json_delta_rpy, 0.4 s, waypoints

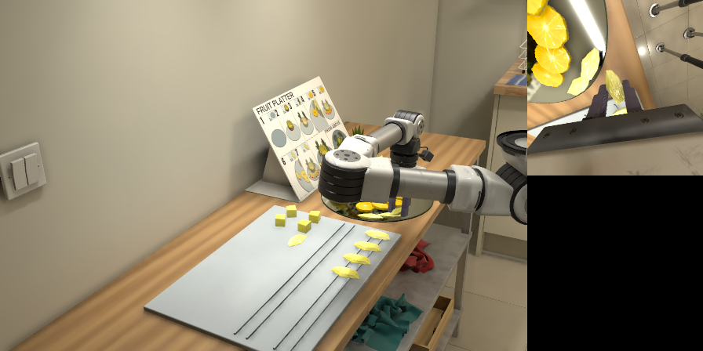R 545 -154 52, 2 10 -99, -98 22 0, 27. Base. Camera 128 1129 718, 50 -78 -39, -85 -52 -4

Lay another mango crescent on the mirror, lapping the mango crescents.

{"arm": {"position": {"x": -3.3, "y": -72.1, "z": -17.7}, "rotation": {"roll": 1.3, "pitch": -0.3, "yaw": -20.9}, "grip": 0.23}, "base": {"forward": -0.4, "left": 0.4, "turn_left": 0.0}}
